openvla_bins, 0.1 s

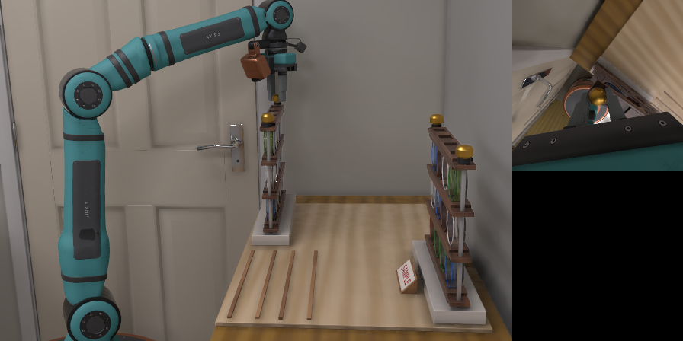R 59 -206 1874, 3 97 23, 70 14 -70, 29. Camera 560, -3 -97 -23

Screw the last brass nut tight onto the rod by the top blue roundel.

128 128 128 127 90 119 102
